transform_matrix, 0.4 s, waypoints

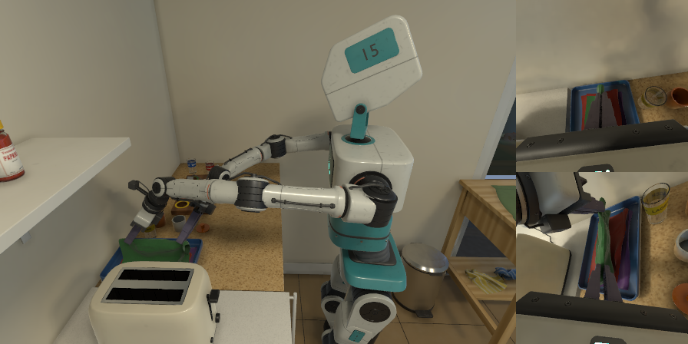R 637 174 79, 41 60 -69, 10 -78 -62, 8. L 801 219 100, 61 8 -79, 13 -99 0, 2. Base. Camera 222 891 729, 17 -88 -45, -98 -18 -3
right matrix: 0.907 0.101 0.409 0.637 -0.184 -0.778 0.600 0.174 0.379 -0.620 -0.687 0.079; gripper: 0.008
left matrix: 0.781 0.127 0.611 0.801 0.100 -0.992 0.078 0.219 0.616 0.000 -0.787 0.100; gripper: 0.002
base: 0.000 0.000 0.000

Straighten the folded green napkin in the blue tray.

right matrix: 0.907 0.101 0.410 0.638 -0.185 -0.779 0.600 0.164 0.379 -0.619 -0.687 0.068; gripper: 0.006
left matrix: 0.781 0.126 0.611 0.802 0.100 -0.992 0.078 0.203 0.616 0.000 -0.788 0.086; gripper: 0.005
